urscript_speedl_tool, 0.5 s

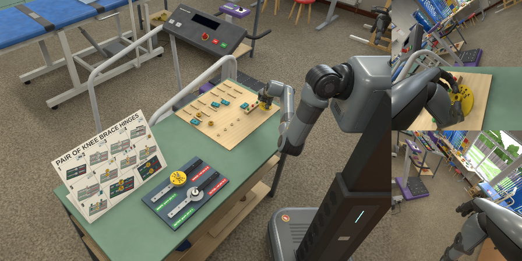R 821 667 1303, 1 100 0, 34 0 94, 96, tips 17 -13 122, 29 106 123, 6 107 125, -18 107 121. L 386 1085 1318, 0 100 1, 11 1 -99, 7, tips 17 -28 108, 25 -60 110, 6 -44 66, -13 -42 58. Base. Camera 1142, 0 70 72, 100 0 0

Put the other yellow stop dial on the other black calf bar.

speedl(in_tool([0.000, 0.000, 0.000, 0.00, 0.00, 0.00]), a=5) # right
rq_move(0) # right
set_thumb([0.000, 0.000, 0.000]) # right
set_index([0.000, 0.000, 0.000]) # right
set_middle([0.000, 0.000, 0.000]) # right
set_ring([0.000, 0.000, 0.000]) # right
speedl(in_tool([-0.125, 0.141, -0.093, 0.01, 0.00, -0.41]), a=5) # left
rq_move(255) # left
set_thumb([0.000, -0.002, -0.001]) # left
set_index([0.000, 0.000, 0.000]) # left
set_middle([0.000, 0.000, -0.002]) # left
set_ring([0.000, 0.000, 0.000]) # left
set_base([0.000, 0.000, 0.000])
